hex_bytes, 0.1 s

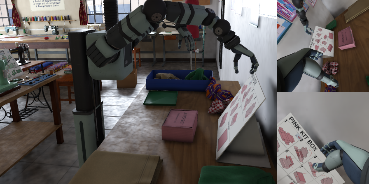R 424 269 1111, 1 100 -1, 97 -1 -23, 42, tips 13 12 105, 17 67 105, 4 67 105, -11 67 102. L 245 229 1531, 1 100 0, -41 0 91, 81, tips 12 11 103, 18 -88 105, 3 -90 106, -11 -90 102. Base. Camera 577, -1 29 96, 100 4 0

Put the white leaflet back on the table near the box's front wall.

7DF8AC82B82D80C7F2A388008008008008008008017E37FA8008008008038067FE80080080001C800800800800800800800800800800800800800800800
